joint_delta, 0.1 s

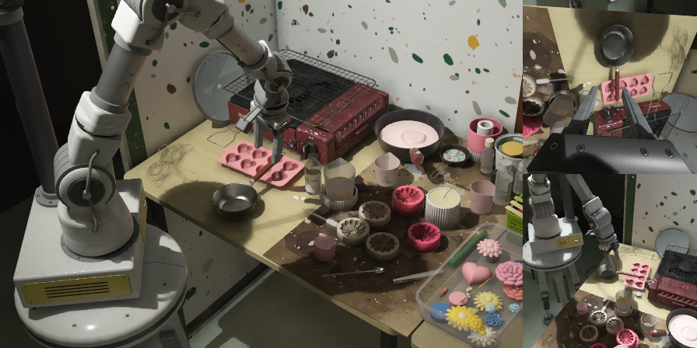R joints -10 24 20 120 15 34 -22, 355 252 149, -9 27 -96, -61 74 27, 45. Torso joints 222. Camera 328 -1160 1179, 1 79 -61, 100 -6 -7

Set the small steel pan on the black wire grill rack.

R519542542517521440431500
